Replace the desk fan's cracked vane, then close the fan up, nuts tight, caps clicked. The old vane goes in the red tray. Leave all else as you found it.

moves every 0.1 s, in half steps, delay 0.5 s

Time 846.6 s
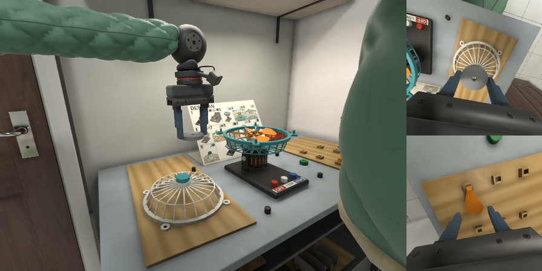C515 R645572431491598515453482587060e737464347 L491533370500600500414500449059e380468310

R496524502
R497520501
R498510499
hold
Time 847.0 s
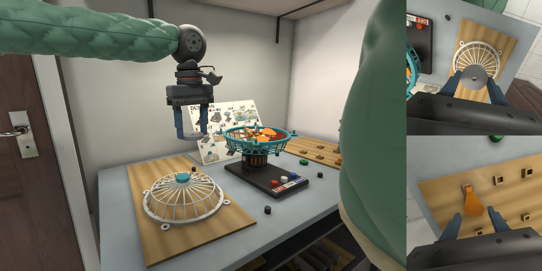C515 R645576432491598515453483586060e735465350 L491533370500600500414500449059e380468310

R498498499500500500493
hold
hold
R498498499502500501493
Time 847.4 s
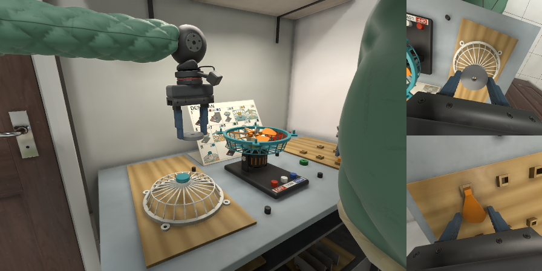C515 R644581432492599515452483586060e734466351 L491533370500600500414500449059e380468310

R499496497502500501493
hold
R499496497500500500493
hold
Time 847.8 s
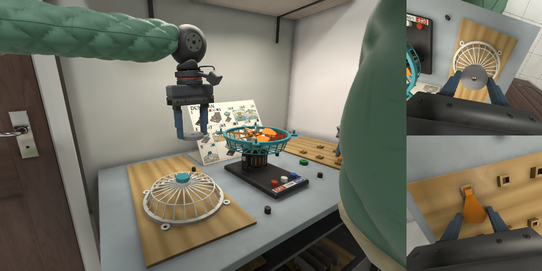C515 R644581432492599515452483586053e734467352 L491533370500600500414500449059e380468310

hold
R499494497503500495504e491498516
R499490497505500491500e490496517
R497488498505500491500
R498486499505500491500
R499482497
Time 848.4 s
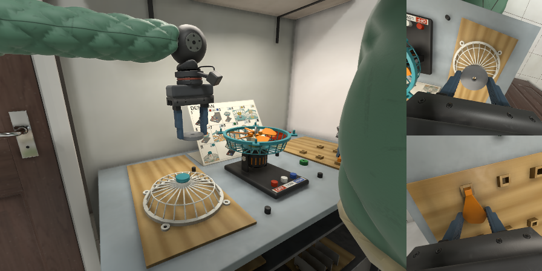C515 R644581433492598515452483586049e734467352 L491533370500600500414500449059e380468310

R499476497
R498470496
R495462497498502499500
R483442493498510499500
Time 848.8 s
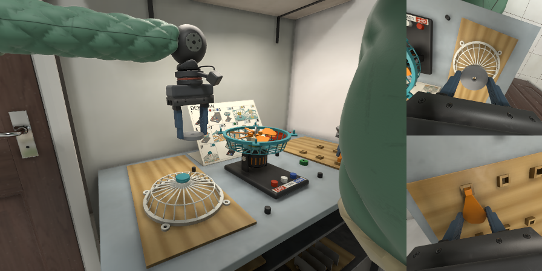C515 R644580432497598518452482586049e733466353 L491533370500600500414500449059e380468310

R468420488498520499500
R441408482498528499500
R422404476498534499500
R408408472498536499500e462488561
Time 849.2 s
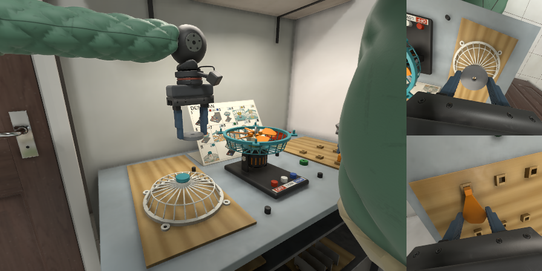C515 R644576432498598519451482586049e734465352 L491533370500600500414500449059e380468310

R400414470497538501500e451488573
R392424468498538499500e442488584
R390432467498538499500e432490590
R386436465498538499500
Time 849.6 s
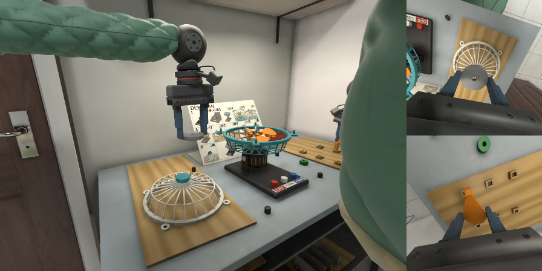C515 R637561430501598518463484592049e734463352 L491533370500600500414500449059e380468310

R386442465500538500500
R380450463501538498500
R376458463501538498500e387492601
R376474463501536498500e378496596
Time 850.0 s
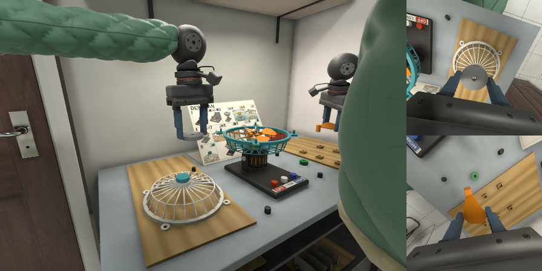C515 R613541423507599516493485599049e722459370 L491533370500600500414500449059e380468311

R377490461501536498500e370508589
R401520468501530498500e387522569
R430544478503524499500
R469554487
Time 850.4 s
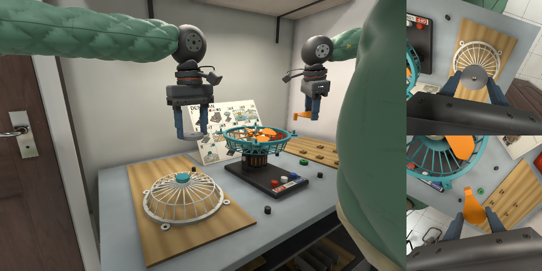C515 R589530416512598513521485597049e702458389 L491533370500600500414500449059e381468311

R492548493502504501500
R504538498
R503530499
R501516498
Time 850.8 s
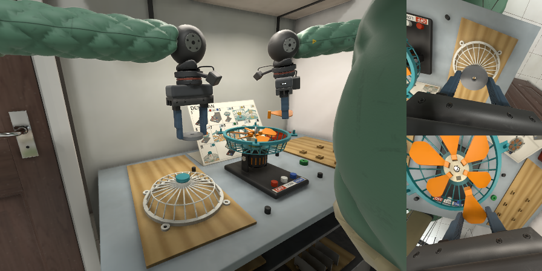C515 R565531410517598510543483589049e680461404 L491533370500600500414500449059e381468311

R501504498
hold
hold
hold
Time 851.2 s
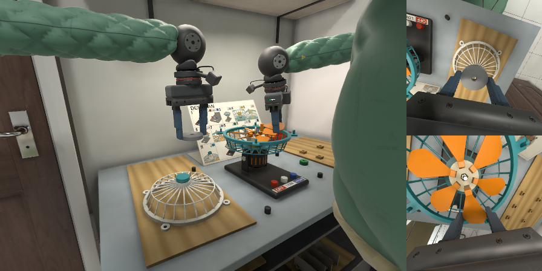C515 R562540408517598511547483587049e677465404 L491533370500600500414500449059e380468311

hold
R504498498
hold
hold
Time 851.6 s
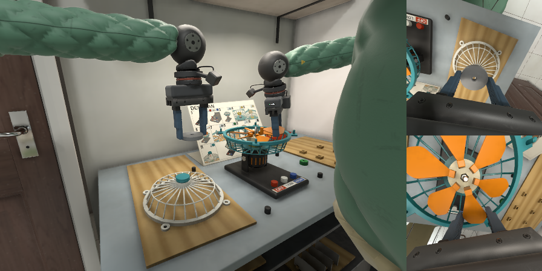C515 R562543408517598511546483587049e677467404 L491533370500600500414500449059e380468311

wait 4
R501502498
R501506498
R501508498502502501500
R500506500
R501508498
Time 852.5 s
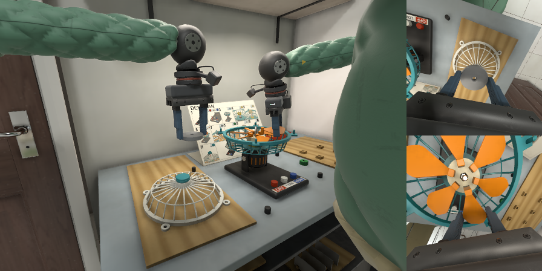C515 R563543408517598511546483587049e678467404 L491533370500600500414500449059e380468311

R501510498
R501512498
R501512498
hold
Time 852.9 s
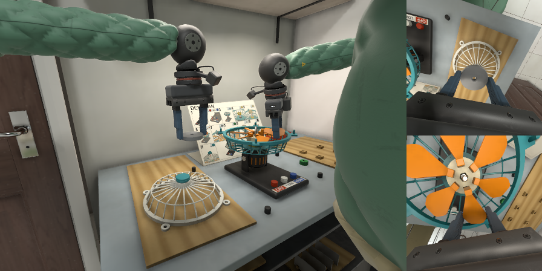C515 R563545408517598511547482586049e677467404 L491533370500600500414500449059e380468311

R501502498
hold
hold
R501496498500500500511
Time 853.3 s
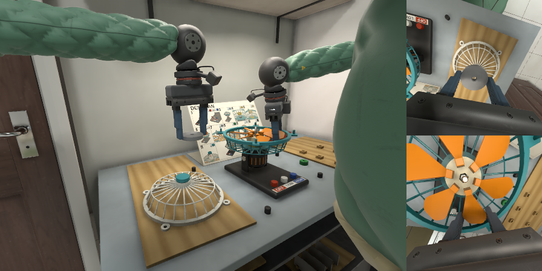C515 R563548409516598511547482586049e677469404 L491533370500600500414500449059e380468311

hold
hold
hold
hold
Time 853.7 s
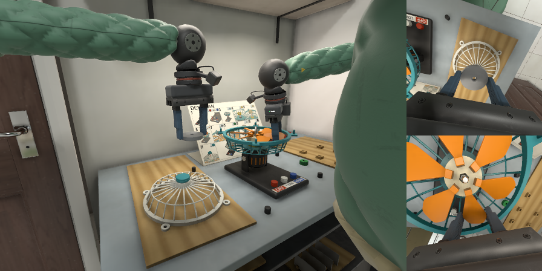C515 R563548409516598511547482586049e677470404 L491533370500600500414500449059e380468311

hold
R502484497 L510490506
R502468497e498482503 L525482517
R503448499500498500500 L551478539
R509434505497490501484 L574480561e558496596
R533426519493464500500 L592484576e578496614
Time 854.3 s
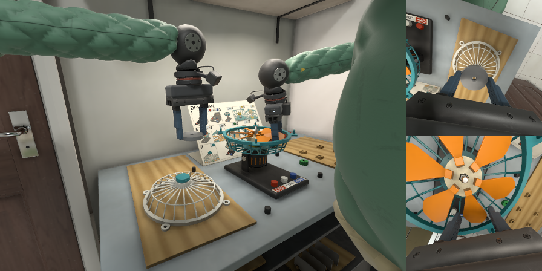C515 R563548409516598511547482586060e677469404 L491533370500600500414500449059e380468311

R561428535487436499500 L603488582e588502615
R581456547484422500500 L604492580
R590486552484420500500 L599496577
R587520553487420499500e566502453 L592500576
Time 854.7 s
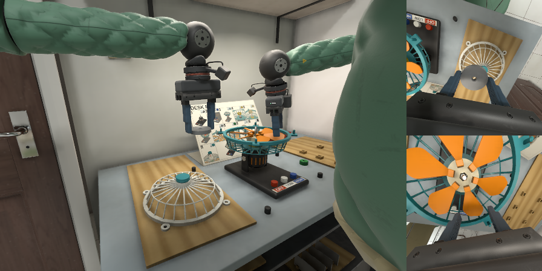C515 R563539409516598511545483588060e679464404 L501530378500600500414500449059e388467324

R583544552488416500500e561508454 L593504579
R575568546489412503500e545518461 L588508576
R563586539489412503500e532526472 L580514569
R551602532491410504500e516532484 L563520555
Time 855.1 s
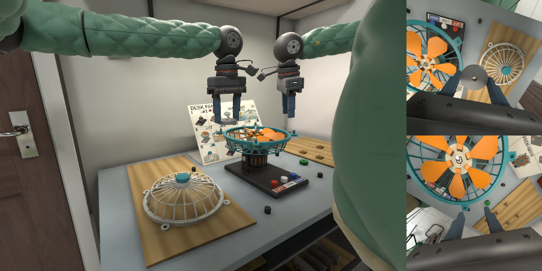C515 R576529417512599508501492600044e691458397 L519529394500600499414499449059e402467342

R537610524493408505500 L534524529
R527614513494410503500 L511522509
R514602504495426504500
R504582500498448503500 L495500497
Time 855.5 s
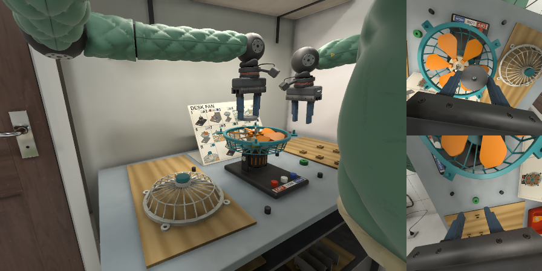C515 R595544429506600504436501577044e708460384 L541531413500600499414499449059e426469362

R501556498499472502500
R499530497500488500500
R498510499
hold
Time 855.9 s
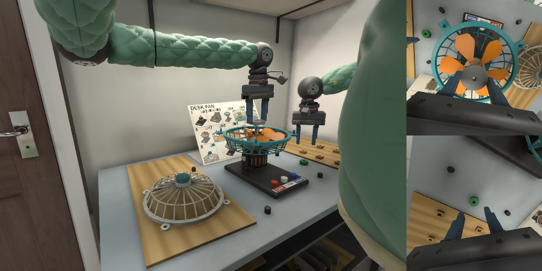C515 R602568434501600500403501525044e708468383 L546535417500600500414500449059e431472365

R499496497
hold
hold
hold
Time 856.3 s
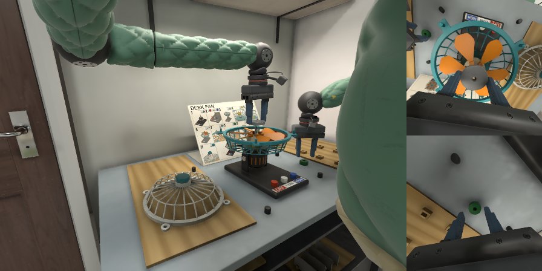C515 R602576434500600500401500512044e707471384 L546535417500600500414500449059e431472365

R495496497 L497496498
hold
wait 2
R499496497
hold
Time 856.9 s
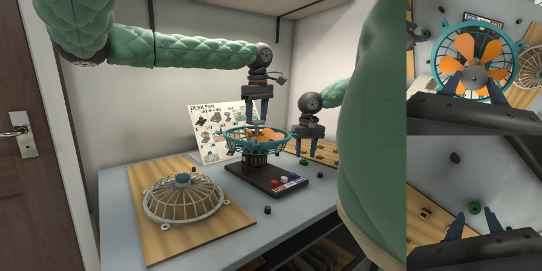C515 R602576434500600500401500512044e707471384 L546535417500600500414500449059e431472365

hold
R499506497e487504511 L498506496
R499514497e487506511 L498512496
R501522498e488512509 L499514497
R501526498e484514512 L499512497
R499524497 L499516497
R499516497 L499518497
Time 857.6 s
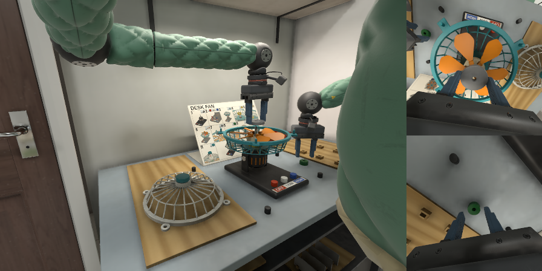C515 R602577434500600500401500512044e707471384 L546536417500600500414500449059e431472365

R499508497 L499520497
L499518497
hold
L500500496
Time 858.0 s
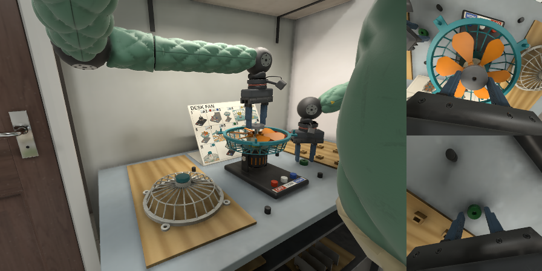C515 R602583434500600500401500512044e705473385 L546540417500600500414500449059e431474364

R499496497500500500472
L498500496
hold
hold
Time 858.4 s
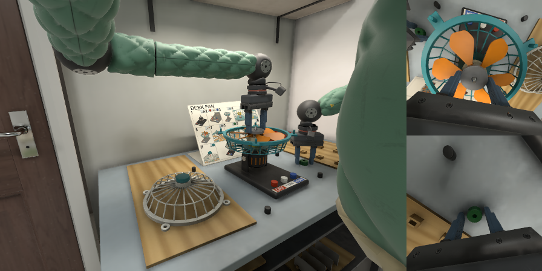C515 R602584434500600500401500512044e705473385 L546544417500600500414500449059e432477364

hold
hold
hold
hold
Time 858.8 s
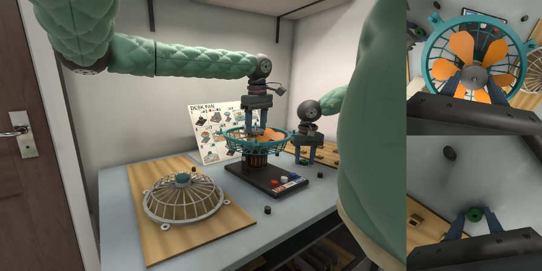C515 R602584434500600500401500512030e705473385 L546544417500600500414500449059e431477364

L499498497500500500515
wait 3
R498488496 L499490497
R498474496500498500500 L499476497
R498450496500488500500 L491460492e499482502
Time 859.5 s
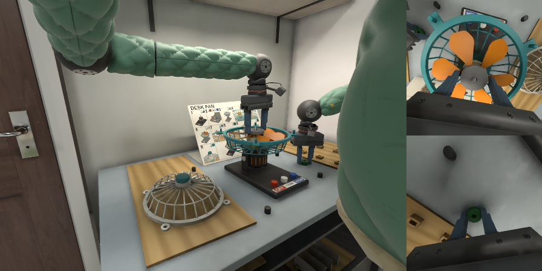C515 R602584434500600500401500512029e705473385 L546544417500600500414500449074e431477364

R496420495500476500500 L478444483e482468494
R489394496500468500500 L450444467500500500489
R479376492500460500500 L420460447
R465370489500454500500e491458511 L396480433
R452372484498452499500e481452521 L388496426500500500500
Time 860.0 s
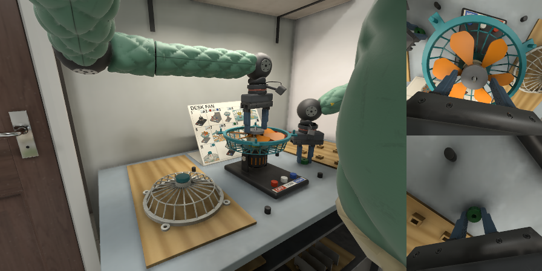C515 R602581434500600500401500510029e706471385 L546541417500600500414500449074e431474364

R437380482498454499500 L388510426
R421396477500454500500 L391520428e413508411
R405414473500452500500 L391528428e415508403
R393434466500454500500 L395536430e423512401
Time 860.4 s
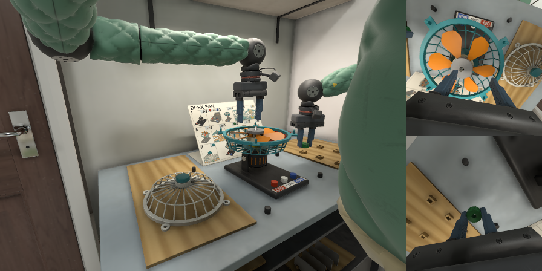C515 R599558433500600500401500484029e708462383 L533532409500600500414500449063e415469354

R380458463500454500500 L398548432500500500500e430520397
R372480461500452500500 L402560434e437522397
R378506464500456500500 L417570443e453524413
R398526469500466500500 L441576462e472530440
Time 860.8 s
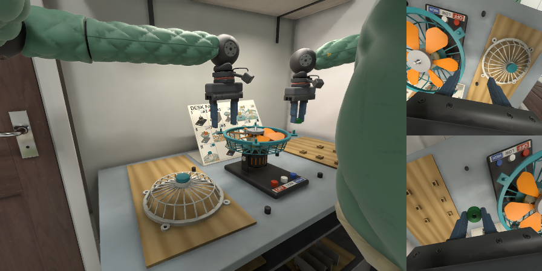C515 R584534429500600500413500451029e700453391 L510534393500600501414500449063e395470333

R428538477499478502500 L466572476e488528468
R468536491499490502500 L488550489e501524491
R495524497 L502524497e505518503
L505506499e505508507
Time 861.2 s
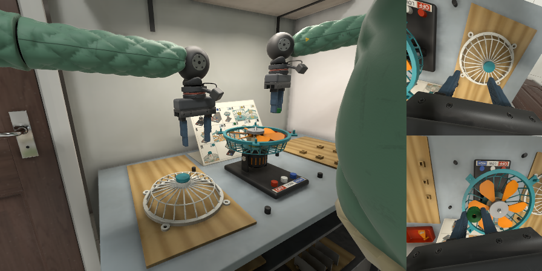C515 R559527421500600500435500424029e679451404 L488546380500600501414501449063e382474311

R505500496
hold
hold
hold
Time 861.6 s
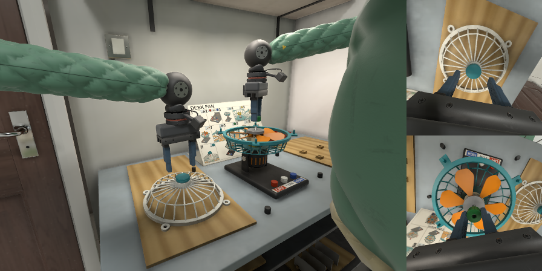C515 R545534417500600499447500415029e669454408 L482559375501600500414501450063e380478306

hold
R504498500 L506498501
hold
R505498499
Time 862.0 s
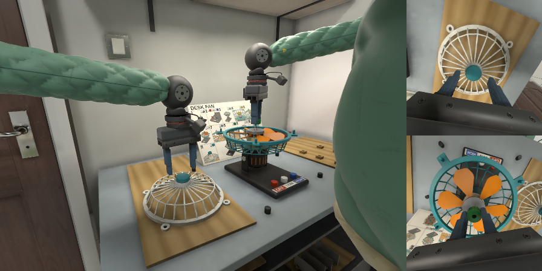C515 R546535417500600500447500415029e669455409 L482560375500600500414500449063e380478306

hold
hold
hold
R501498498
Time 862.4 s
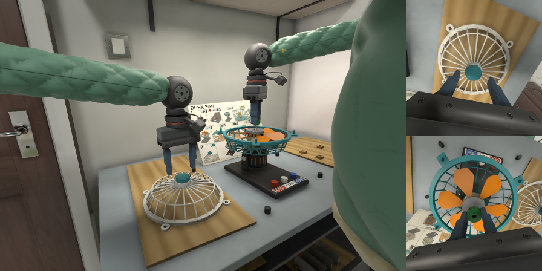C515 R546536417500600499447500415029e669455409 L482560375500600500414500449063e380478306

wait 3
R501504498 L501510498
R498512499 L501522498
R498514499 L501528498500502500500
R501514498 L501528498
